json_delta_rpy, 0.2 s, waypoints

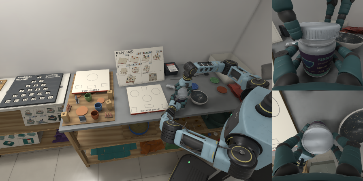R 439 -211 117, 0 0 -100, -82 -57 0, 69, tips 19 -42 131, 19 43 131, -19 43 131, -19 -43 131. L 436 -208 52, 2 -100 -9, -100 -2 0, 77, tips 19 45 131, 19 -48 131, -19 -48 131, -19 45 132. Base. Camera 263 621 918, 41 -57 -72, -80 -60 2

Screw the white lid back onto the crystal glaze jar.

{"right": {"position": {"x": 0.0, "y": -0.9, "z": -8.7}, "rotation": {"roll": 0.0, "pitch": -0.1, "yaw": -0.1}, "grip": 0.49, "thumb": {"thumb_x": -0.6, "thumb_y": 25.5, "thumb_z": -3.9}, "index": {"index_x": 0.0, "index_y": -39.8, "index_z": -8.6}, "middle": {"middle_x": 0.0, "middle_y": -38.9, "middle_z": -8.2}, "ring": {"ring_x": 0.0, "ring_y": 38.5, "ring_z": -8.3}}, "left": {"position": {"x": 0.2, "y": 0.2, "z": -0.1}, "rotation": {"roll": 0.0, "pitch": 0.1, "yaw": 0.0}, "grip": 0.55, "thumb": {"thumb_x": 0.0, "thumb_y": -27.8, "thumb_z": -4.0}, "index": {"index_x": 0.0, "index_y": 41.9, "index_z": -8.0}, "middle": {"middle_x": 0.0, "middle_y": 41.9, "middle_z": -8.0}, "ring": {"ring_x": 0.0, "ring_y": -39.9, "ring_z": -8.0}}}
